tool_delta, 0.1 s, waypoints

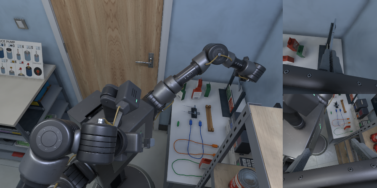R -28 528 292, 28 83 47, 96 -23 -17, 110. L 636 865 959, 22 69 69, 95 0 -31, 5. Base. Camera 1160, 0 74 67, 100 0 0

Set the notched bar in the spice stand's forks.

R500500500500500500500 L502521519512501488495 B500500500
